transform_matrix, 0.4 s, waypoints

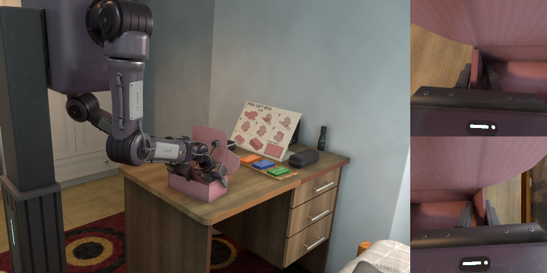R 525 -128 46, 65 1 -76, 18 -97 15, 25. L 491 54 24, 58 26 -77, 16 -97 -20, 29. Base. Camera -387 -986 610, 66 69 -29, 73 -68 4
right matrix: 0.738 0.182 0.650 0.525 0.235 -0.972 0.005 -0.128 0.632 0.149 -0.760 0.046; gripper: 0.025
left matrix: 0.797 0.164 0.581 0.491 0.013 -0.967 0.255 0.054 0.603 -0.196 -0.773 0.024; gripper: 0.029
base: 0.000 0.000 0.000

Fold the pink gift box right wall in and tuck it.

right matrix: 0.735 0.173 0.655 0.528 0.266 -0.963 -0.043 -0.134 0.624 0.206 -0.754 0.039; gripper: 0.015
left matrix: 0.780 0.176 0.601 0.491 0.007 -0.962 0.273 0.056 0.626 -0.208 -0.751 0.012
